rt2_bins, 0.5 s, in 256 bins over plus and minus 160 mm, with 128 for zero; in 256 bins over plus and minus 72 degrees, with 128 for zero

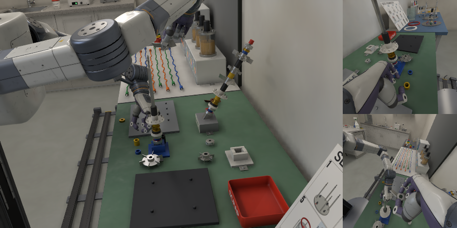R 523 14 364, -44 4 -90, 9 100 0, 8, tips 18 30 107, 19 62 108, 6 45 63, -10 43 56, -22 41 51. L 413 89 44, -35 -30 -89, -64 76 0, 12, tips 17 -27 107, 18 -66 108, 6 -43 74, -10 -40 66, -21 -39 59. Camera 491 -976 612, 3 90 -43, 99 -8 -9

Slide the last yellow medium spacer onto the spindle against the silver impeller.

0 116 129 127 128 128 128 255 128 128 128 128 128 128 128 128 128 128 128 128 128 128 128 121 124 119 128 128 128 221 128 128 128 128 128 128 128 128 128 128 128 128 128 128 128
